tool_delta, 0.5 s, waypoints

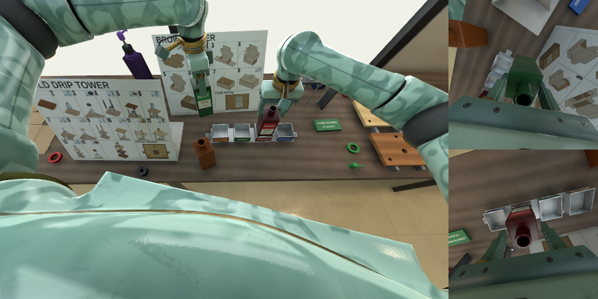R 165 419 343, 0 100 0, -100 0 -2, 70. L -78 356 407, 0 100 0, -29 0 96, 58. Base. Camera 568, 0 90 43, 100 0 0

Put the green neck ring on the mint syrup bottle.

R511449414500500498500 L431441499500500518490 B500500500
